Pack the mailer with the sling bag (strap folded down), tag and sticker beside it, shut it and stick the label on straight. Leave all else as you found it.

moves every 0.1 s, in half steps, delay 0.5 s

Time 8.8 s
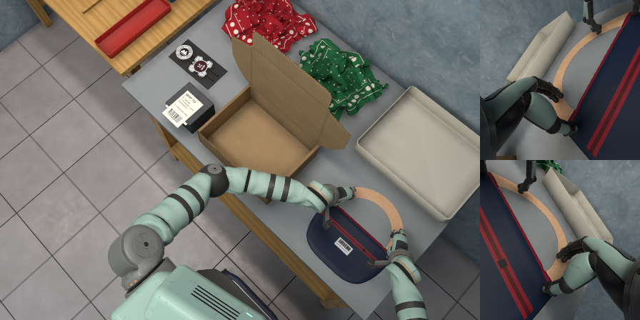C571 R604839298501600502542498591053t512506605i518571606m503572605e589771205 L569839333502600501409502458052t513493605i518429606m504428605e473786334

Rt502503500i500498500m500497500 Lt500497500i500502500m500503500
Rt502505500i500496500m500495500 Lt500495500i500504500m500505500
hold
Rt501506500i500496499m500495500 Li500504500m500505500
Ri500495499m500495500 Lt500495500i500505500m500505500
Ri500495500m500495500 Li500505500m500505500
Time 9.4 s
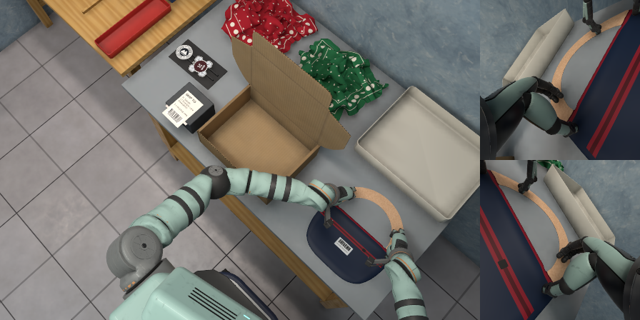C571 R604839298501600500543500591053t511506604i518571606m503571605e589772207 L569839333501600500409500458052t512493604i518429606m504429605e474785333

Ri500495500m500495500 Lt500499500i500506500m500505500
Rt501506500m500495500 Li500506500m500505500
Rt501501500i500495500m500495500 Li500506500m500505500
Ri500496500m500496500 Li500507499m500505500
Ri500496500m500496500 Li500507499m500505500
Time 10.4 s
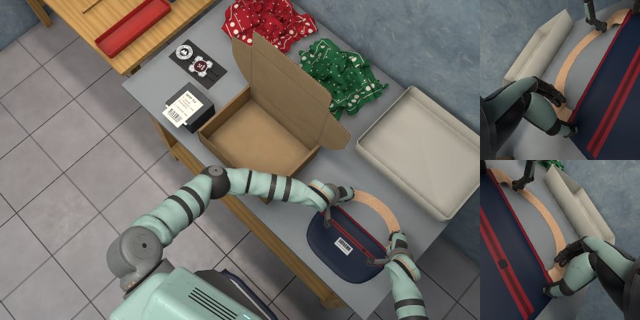C571 R604840298501600500543499591041t511506604i518559605m504560605e589772207 L569839333501600500409501458040t512494604i518443605m504442605e474785333

Ri500496500m500496500 Li500505500m500505500
Ri500496500m500496500 Li500505500m500505500
Ri500496500m500496500 Li500505500m500505500
Ri500496500m500496500 Li500505500m500505500
Ri500496500m500496500 Li500505499m500505500
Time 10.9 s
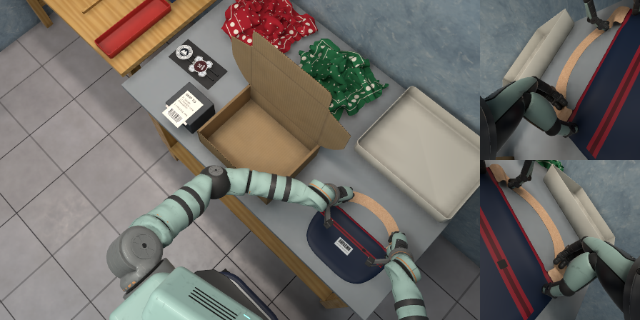C571 R604840298501600501543499591036t511506604i518553605m504554605e589772207 L569839333501600500409501458032t512494604i518450605m504448605e474785333

Ri500496500m500496500 Li500505498m500505500
Ri500496500m500496500 Li500504499m500505500
Ri500496500m500496500 Lm500505500
Ri500496500m500496501 Lt501486499i499502499m500501499
Ri500496499m500496500 Lt502470495i498512494m500506496
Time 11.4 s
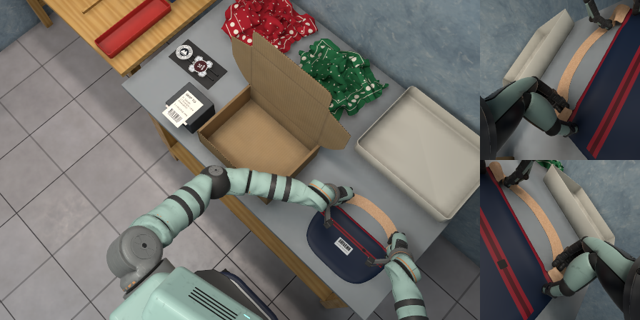C571 R604840298501600501543499591030t512506604i518548605m504549605e589772207 L569839333501600500409501458025t512494604i518457606m504455605e474785334

Ri500496499m500495500 Lt504456487i497520488m501510493
Rm500496500 Lt504458484i497520487m501511493
Rt501513500i500498499m500499499 Lt504465485i497518488m501509496
Rt503530496i498488494m500495497 Lt504464483i497518487
Rt504543488i497480488m501491494
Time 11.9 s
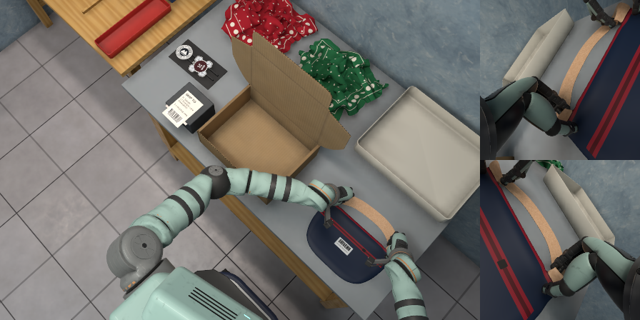C571 R604840298501600501543499591024t512506604i517542605m504543605e589772207 L569840333501600500409501458017t512492604i517463604m504461604e474785334

Rt505543484i497479487m501488494 Lt504463482m501507495
Rt505536484i497482488m501489495 Lt504463482
Rt505535484i497481487
Rt505535483 Lt504462482
Rt506536483
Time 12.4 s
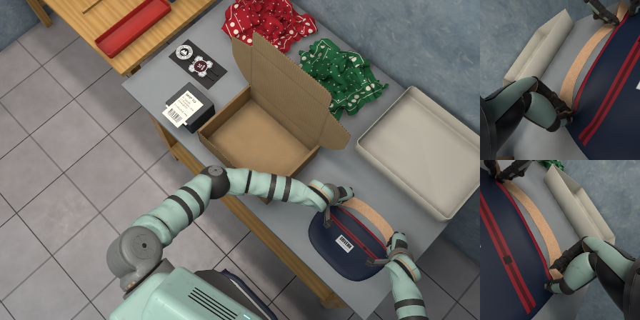C571 R604840298501600500543500590006t512517604i517534602m504538603e589772207 L569840333501600500409501458000t513478603i517467602m504467602e474786334

R501506496t506536482 L498506499
R495496492503500499500t506537482 L493496495503500499500m501508495
R489480485505500498500 L485480488504500495500
R479458477508500495500m501492494 L476458478505500491500e473496522
R470438472511500493500 L468440473504500489500
R467428468513500494500e508470452 L465428469505500487500
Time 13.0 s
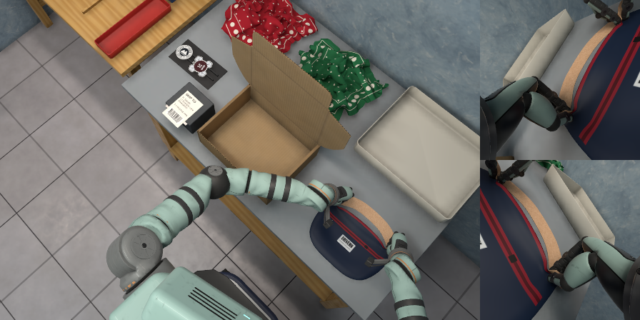C571 R604840298501600501543499590000t512523603i517534602m504533602e589772207 L569840333501600500409501458000t513477604i517466602m504467602e474786334

R467424468515500495500 L466424470506500485500
R468418471515500495500 L468418473508500486500
R470412472515500493500 L469412473508500486500
R470408472517500494500 L469408473506500483500m501508494
R468408473517498494500 L465408474507500481500e487484517
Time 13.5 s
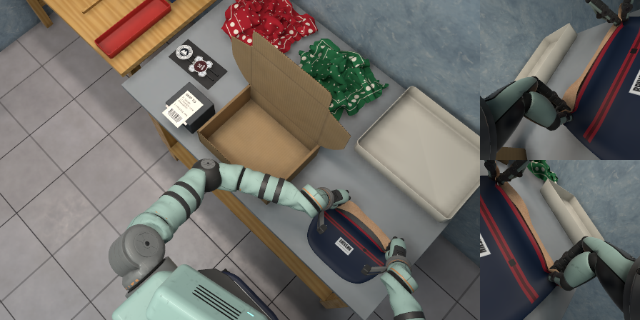C571 R600830293505600508543491590000t512524603i517535603m504533603e590769198 L564830329508600503409509458000t513476604i517465603m504467603e468785338

R463408479516498491500 L461408479509500482500e487480518
R457410488518500492500 L457408488509500482500e480480518
R451412500518500492500 L449412500509500482500e469478520
R443418510518500492500 L442418512509500482500e457476524
R440426518518500492500 L441424520506500483500e450474526
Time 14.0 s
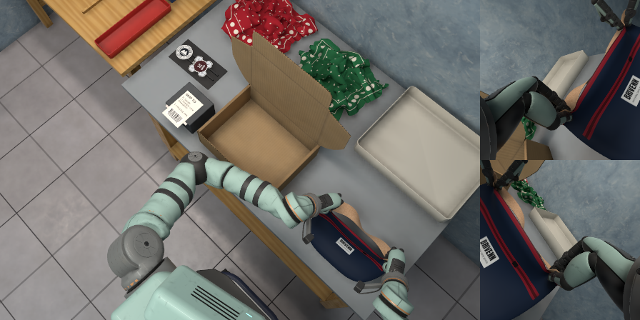C571 R592806285511597523542474587000t512525603i517535603m504533603e591760183 L556806321524597510412526460000t513476604i517465603m504467603e461784343

R443430519515500493500 L443430521506500485500e448472525
R458448516513500494500 L456446515507500488500
R473468509508500497500 L471466508505500491500
R486482503 L486482503
hold
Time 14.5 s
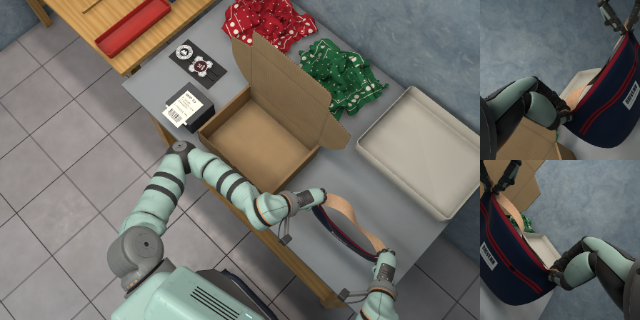C571 R579783285519590539538456581000t512525603i517535603m504534603e590753179 L544783321540590518418544463000t513476604i517465603m504467603e453778349

R499498497
hold
R498498499501500498500
hold
hold
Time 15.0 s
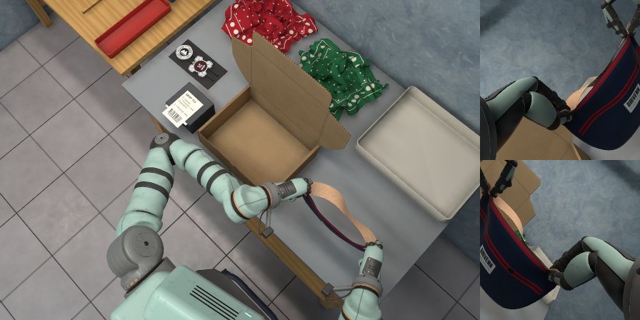C571 R571773288522586546537449578000t512525603i517535603m504534603e592753186 L536773324547586521422552465000t513476604i517465603m504467602e444773353

hold
hold
hold
hold
hold
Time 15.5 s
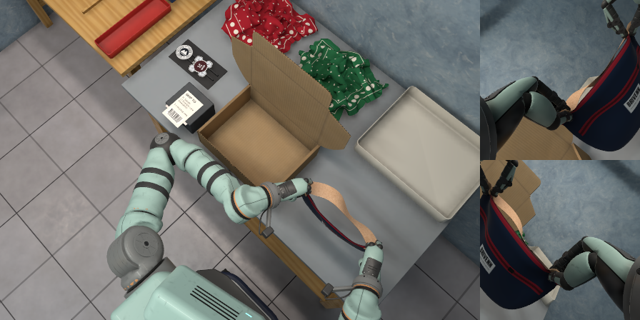C571 R571773288523586546537449578000t512525603i517535603m504534603e592753186 L536773324547586521422552465000t513476604i517465603m504467602e444773353

B500502500
B500510500
R496496500 B500521500
B500531500
B500540499
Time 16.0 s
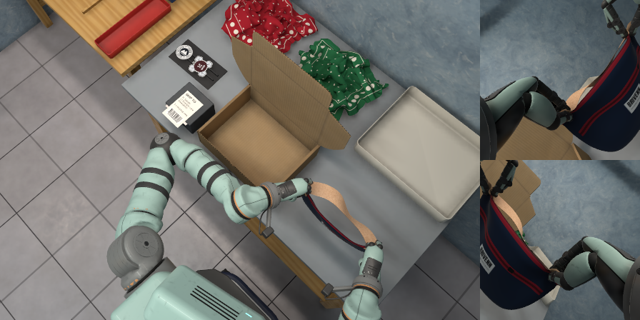C571 R571773288523586546537449578000t512525603i517535603m504534603e592753186 L536773324547586521422552465000t513476604i517465603m504467602e444773353

B500548499
B500555500
B500560500
B500563499
B499565499
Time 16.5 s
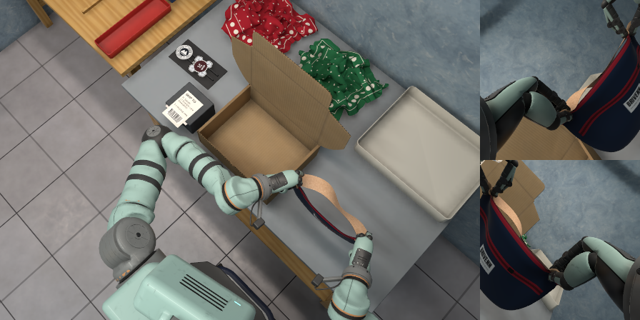C571 R564773295522586546537448577000t512525603i517535603m504534603e586753193 L529773331547586522422552465000t513476604i517465603m504467602e437773359

B499564499
B500562500
B500558500
B500551499
B500544499
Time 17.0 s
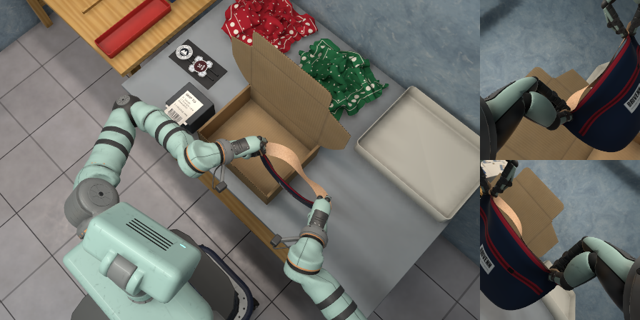C571 R541773318523586546537449577000t512525603i517535603m504534603e564753214 L506773355547586521422552465000t513476604i517465603m504467602e416773381

B500536500
B500526500
B500515500
hold
hold
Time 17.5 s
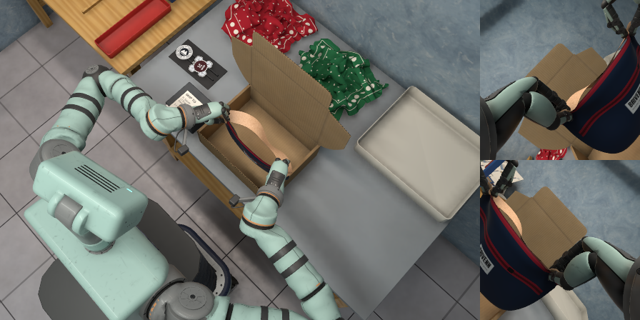C571 R518773342523586546537449578000t512525603i517535603m504534603e541753237 L483773378548586521422552465000t513476604i517465603m504467602e393773404

hold
hold
R495496502500500500500
hold
hold
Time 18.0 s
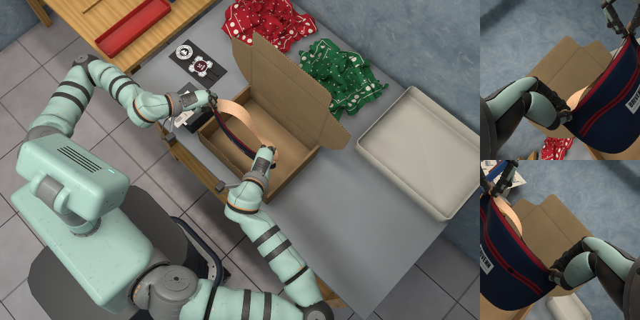C571 R511773348523586546537449577000t512525603i517535603m504534603e532753245 L476773385548585521422552465000t513476604i517465603m504467602e385773413

hold
hold
hold
hold
R495512502 L493512502499500502500
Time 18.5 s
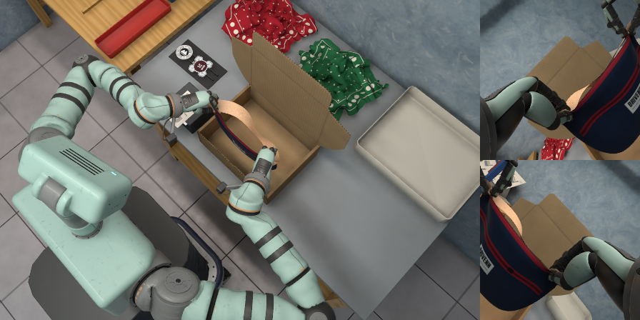C571 R512773348523586546537449577000t512525603i517535603m504534603e532753245 L476773384547586521422552465000t513476604i517465603m504467602e384773413

R492530505497498503500 L489530502499498504500
R487552499489498507500 L486550497496498511500
R485568494481500510500 L486568492490498520500
R486576492476500512500 L486576491488500525500
R488574491472500513500 L491574490487500527500
